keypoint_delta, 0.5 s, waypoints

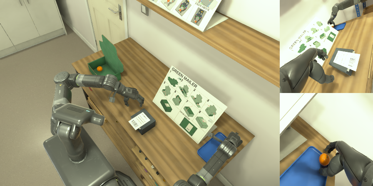R 526 1083 504, 19 97 18, 69 -26 67, 64, tips 14 7 124, 24 86 125, 6 87 125, -10 40 66, -21 39 60. L -38 956 689, 13 99 0, -99 13 4, 65, tips 15 -7 124, 24 -86 125, 6 -87 125, -10 -41 66, -22 -39 59. Base. Camera 1932, 0 78 63, 100 0 0

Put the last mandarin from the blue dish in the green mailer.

R500502500510495510488504489t500507500i500489500m500491500l500500500 L500500500496501500505499500t500500500i500500500m500500500r500500500l500500500 B500500500
